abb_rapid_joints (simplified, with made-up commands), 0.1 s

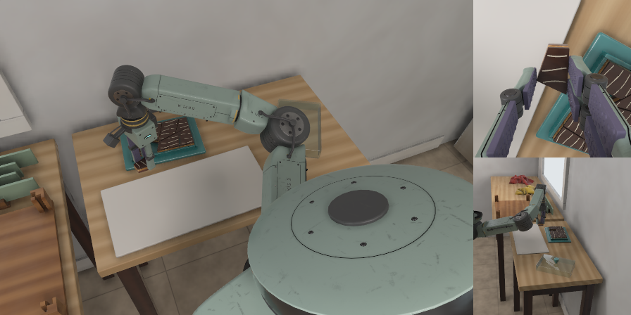R joints 46 108 -73 96 -70 104 -43, 711 41 92, 0 0 -100, 99 14 0, 33. Torso joints 582. Base. Camera 62 224 888, 51 -37 -78, -58 -82 2
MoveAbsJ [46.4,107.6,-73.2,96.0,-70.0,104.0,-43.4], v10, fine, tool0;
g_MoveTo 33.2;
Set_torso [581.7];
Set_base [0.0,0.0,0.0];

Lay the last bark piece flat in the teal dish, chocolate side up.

MoveAbsJ [44.8,106.8,-74.7,88.9,-72.9,104.9,-75.6], v300, fine, tool0;
g_MoveTo 30.6;
Set_base [-0.1,0.0,0.0];
